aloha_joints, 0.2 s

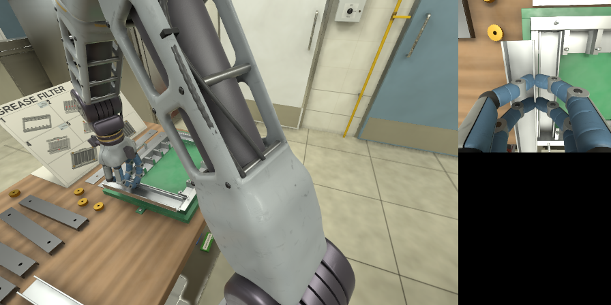R joints 0 26 113 1 41 67, 789 6 85, 0 1 -100, 38 -93 -1, 0, tips 19 -6 145, 18 6 146, -18 6 146, -18 -5 146. Torso joints 392. Base. Camera 277 126 535, 53 -58 -62, -74 -67 0
[-0.006, 0.457, 1.969, 0.017, 0.716, 1.175, 0.00, 0.019, -0.006, 0.145, 0.018, 0.006, 0.146, -0.018, 0.006, 0.146, -0.018, -0.005, 0.146, 0.392, 0.000, 0.000, 0.000]

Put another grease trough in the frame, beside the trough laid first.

[0.089, 0.519, 1.885, 0.007, 0.738, 1.088, 0.00, 0.019, 0.025, 0.123, 0.018, -0.038, 0.109, -0.018, -0.037, 0.109, -0.018, 0.038, 0.108, 0.392, 0.000, 0.000, 0.000]
